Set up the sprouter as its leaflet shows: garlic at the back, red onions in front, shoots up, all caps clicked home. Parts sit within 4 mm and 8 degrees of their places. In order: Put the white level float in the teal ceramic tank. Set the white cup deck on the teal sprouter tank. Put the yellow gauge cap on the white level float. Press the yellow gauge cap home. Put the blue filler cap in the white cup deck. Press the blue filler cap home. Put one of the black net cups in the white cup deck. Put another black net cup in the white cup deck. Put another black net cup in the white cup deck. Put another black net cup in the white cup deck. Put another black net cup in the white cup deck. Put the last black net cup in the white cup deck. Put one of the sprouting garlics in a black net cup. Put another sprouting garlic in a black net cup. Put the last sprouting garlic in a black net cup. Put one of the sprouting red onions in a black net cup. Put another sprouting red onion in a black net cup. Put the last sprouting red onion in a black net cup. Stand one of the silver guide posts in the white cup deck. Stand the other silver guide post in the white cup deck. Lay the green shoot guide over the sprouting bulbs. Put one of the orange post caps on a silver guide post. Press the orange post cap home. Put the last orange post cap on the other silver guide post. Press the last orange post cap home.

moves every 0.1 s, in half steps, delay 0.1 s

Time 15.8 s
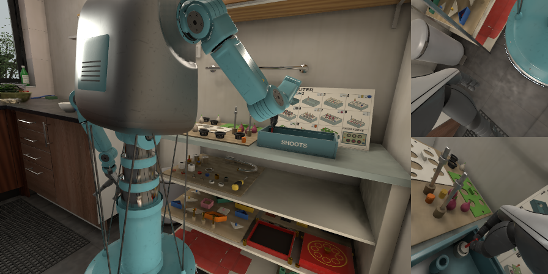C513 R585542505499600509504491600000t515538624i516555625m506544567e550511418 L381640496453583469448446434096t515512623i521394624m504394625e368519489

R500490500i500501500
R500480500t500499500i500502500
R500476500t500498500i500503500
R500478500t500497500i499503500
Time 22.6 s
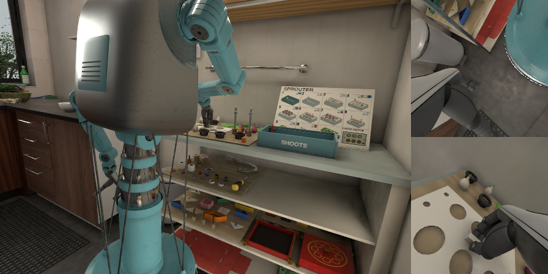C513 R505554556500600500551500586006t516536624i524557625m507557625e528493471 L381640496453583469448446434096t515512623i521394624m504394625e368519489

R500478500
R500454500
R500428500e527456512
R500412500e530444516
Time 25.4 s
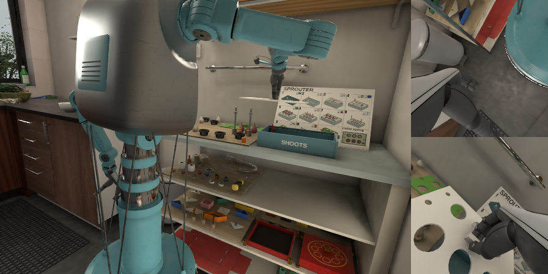C513 R584507500500600500548500588006t516536624i524557625m508556625e575466408 L381640496453583469448446434096t515512623i521394624m504394625e368519489

R578506417
R575520422
R561550435
R544576451
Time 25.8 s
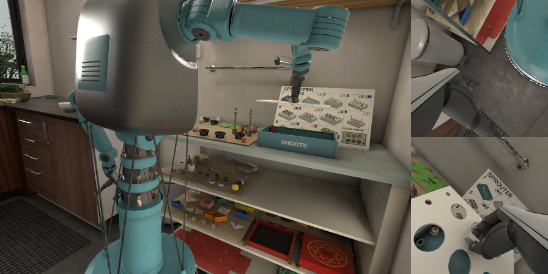C513 R600510483500600501548499588006t516536624i524557625m508556625e573463392 L381640496453583469448446434096t515512623i521394624m504394625e368519489

R525592474i498489496m497485492e496510491
R510592490500498500500
R502572500
R498552500
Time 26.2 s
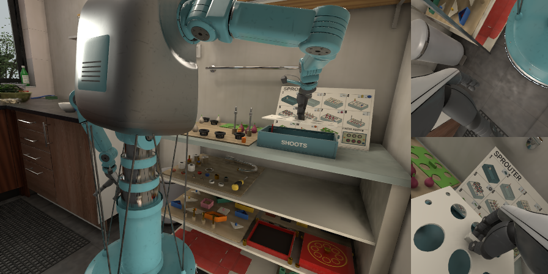C513 R605529478500600500547500588006t517536624i524557625m509556625e571465389 L381640496453583469448446434096t515512623i521394624m504394625e368519489

R498524500
hold
hold
hold
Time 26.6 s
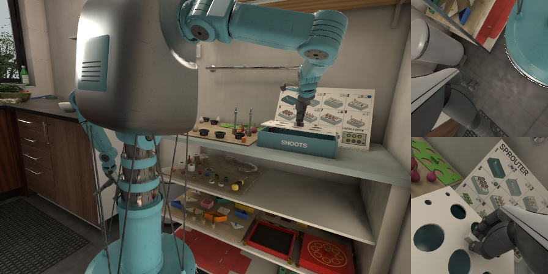C513 R605533478500600501547500588006t517536624i524557625m509556625e571468390 L381640496453583469448446434096t515512623i521394624m504394625e368519489

R500500500502498498500
R500502500501496496500
R500504498501496496500
R500506500501496496500
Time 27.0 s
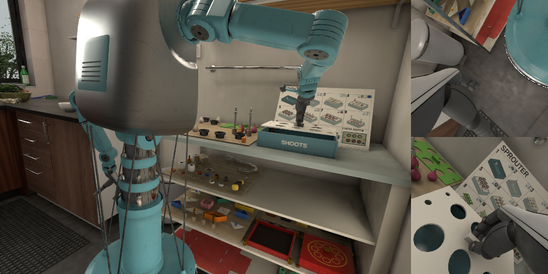C513 R605534478502600501546498589006t517536624i524557625m509556625e571468390 L381640496453583469448446434096t515512623i521394624m504394625e368519489

R500510500
R500512500
R500514500i498490496m496484491
R500512500
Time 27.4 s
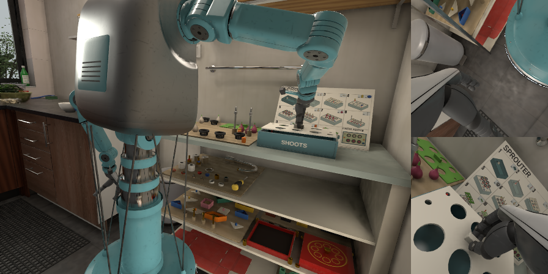C513 R605536478503600501545497589006t517536624i524557625m509556625e571468390 L381640496453583469448446434096t515512623i521394624m504394625e368519489

R500508500
hold
hold
hold
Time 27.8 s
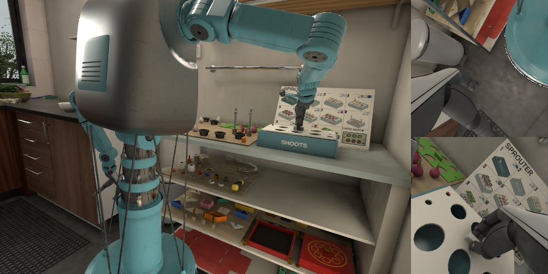C513 R605538478503600501545497589006t517536624i524557625m509556625e571469390 L381640496453583469448446434096t515512623i521394624m504394625e368519489

R500494500
R498490500502498500500
R498488500
R498488500
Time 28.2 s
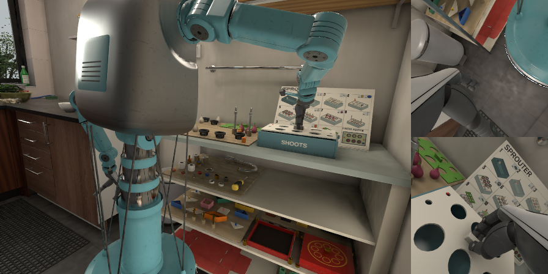C513 R605537478503600502544496590006t517536624i524557625m509556625e571469390 L381640496453583469448446434096t515512623i521394624m504394625e368519489

R498490500500500502500
hold
hold
R500504500
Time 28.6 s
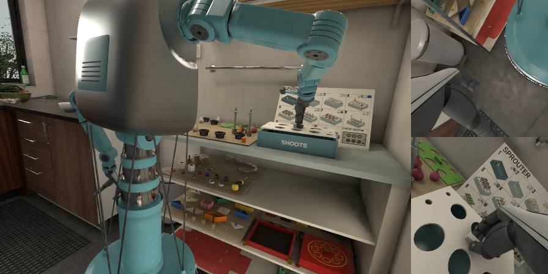C513 R604535478503600503544497590006t517536624i524557625m509556625e571468389 L381640496453583469448446434096t515512623i521394624m504394625e368519489

R500508500
R500512500
R500510500
R500510500
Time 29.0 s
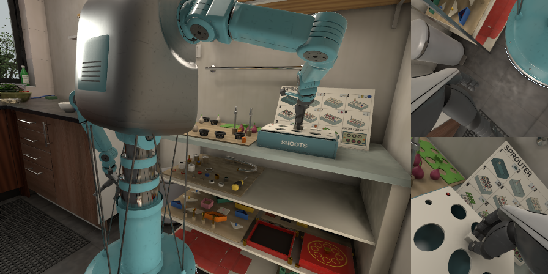C513 R604537478503600502544497590006t517536624i524557625m509556625e571469390 L381640496453583469448446434096t515512623i521394624m504394625e368519489

R500510500
R500510500
R500510500
R500510498
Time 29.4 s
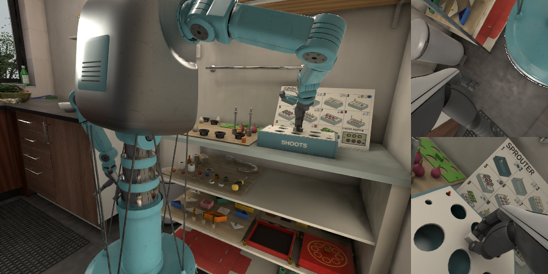C513 R605540478503600503544497590006t517536624i524557625m509556625e571470390 L381640496453583469448446434096t515512623i521394624m504394625e368519489

R498508498t502524490i498491496m496483490
hold
hold
hold
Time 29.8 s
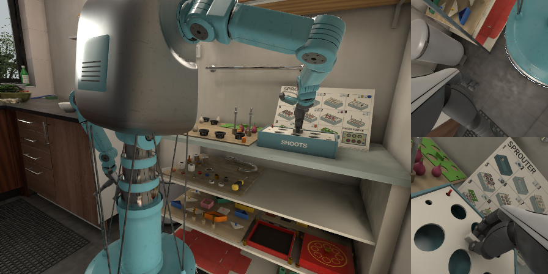C513 R604541478503600503544497590006t517536624i524557625m508556625e571470390 L381640496453583469448446434096t515512623i521394624m504394625e368519489

Rt501512496i499495499m498492496
R500500500t501500500i500500501m500499500
R500498500t500499500i500501500m501501500
R500494500t500499500i500501500m501501500
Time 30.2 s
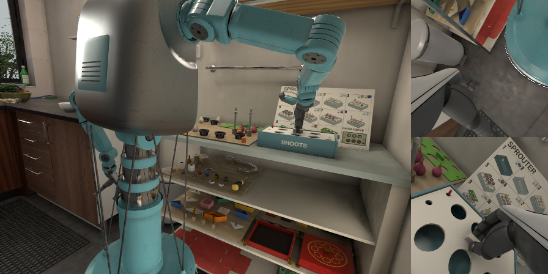C513 R604541478503600503544497590009t517534624i524559626m508557626e571470390 L381640496453583469448446434096t515512623i521394624m504394625e368519489

R500478500t500499499i500502499m500502499
R498460502500498500500t500501499i500500499m500499499
R485450514500490498500t500496500i500505500m500506500
R470448529498478498500t499493500i500508500m499509500
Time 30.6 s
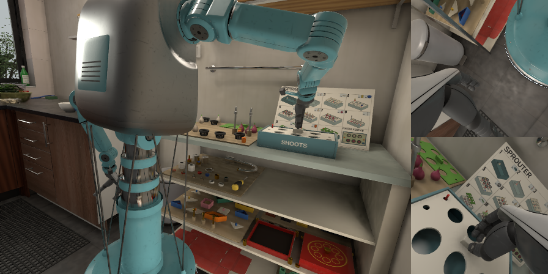C513 R604535479503600502543497590011t517534624i524560625m508559625e571469389 L381640496453583469448446434096t515512623i521394624m504394625e368519489

R457456545498470498500i500506500
R446470553498464500500t499496500i500503500
R441478556496462501500m499501500
R441478556496462499500
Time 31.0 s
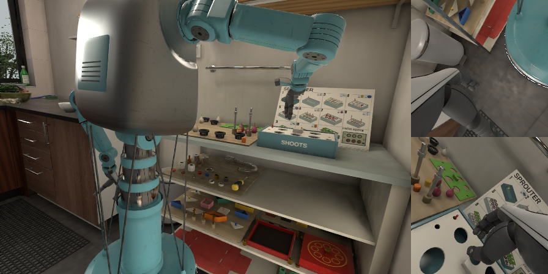C513 R594527488503600502521498598025t516527624i524567625m507567625e572468393 L381640496453583469448446434096t515512623i521394624m504394625e368519489

R441478556496462499500
R443476556498462498500e508500554
R443476556498462500500e507498558
R443478556496462501500
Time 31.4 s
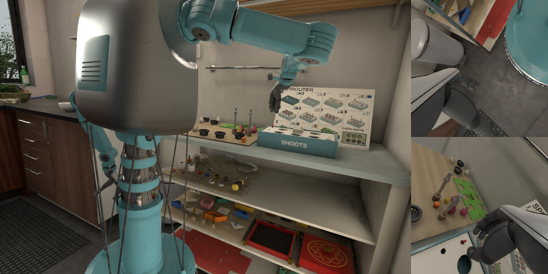C513 R582522500504600500493500600026t515526624i524567625m506567625e574469404 L381640496453583469448446434096t515512623i521394624m504394625e368519489

R440480554496462501500
R443478556498462498500
R443478556496462499500
R443476556496462501500
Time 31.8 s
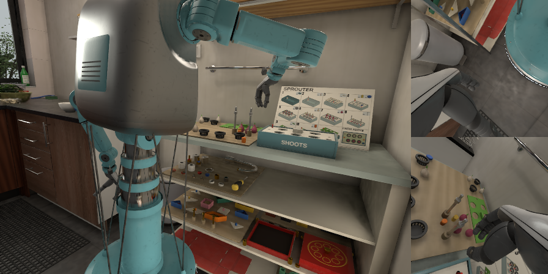C513 R570518511505600499466503594026t515526624i524567625m506567625e574470417 L381640496453583469448446434096t515512623i521394624m504394625e368519489

R443478556496464501500
R443480556496464501500
R441486556496462501500e477490581
R442500554498462500500
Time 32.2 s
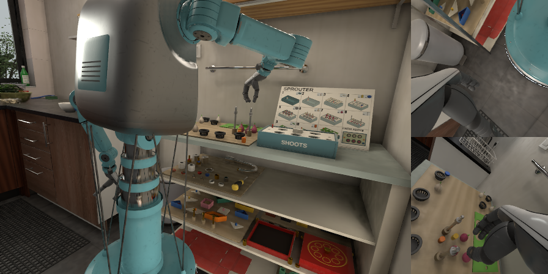C513 R558513523505600497442506581026t515526624i524567625m506567625e571470434 L381640496453583469448446434096t515512623i521394624m504394625e368519489

R453538545498468500500
R465574535498478500500
R480592519498488500500
R492590508
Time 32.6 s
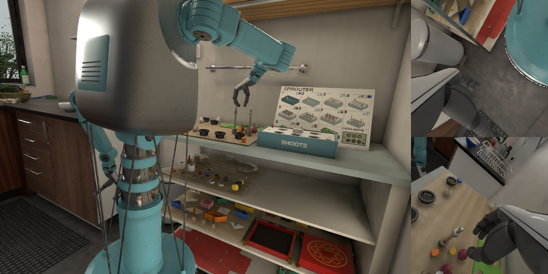C513 R548523532505600496426507567026t515526624i524567625m506567625e565472448 L381640496453583469448446434096t515512623i521394624m504394625e368519489

R500572502
R500548500
R500524500
hold
